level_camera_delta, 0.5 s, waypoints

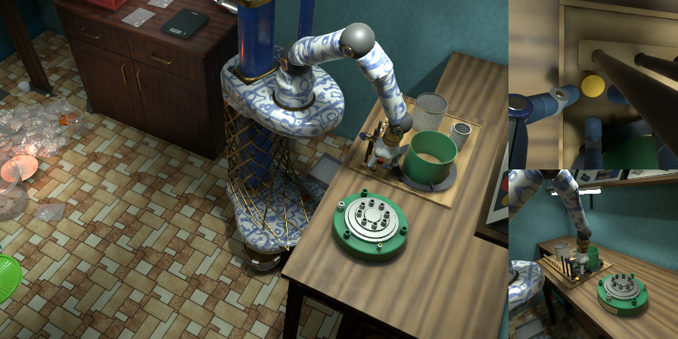R 442 1289 1118, -6 98 18, 81 -6 58, 33, tips 0 -24 146, 21 12 147, -21 12 147. Base. Camera 1340, 0 76 65, 100 0 0

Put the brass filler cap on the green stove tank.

R496524505500501501495t500503500i497499500m504498500 B500500500
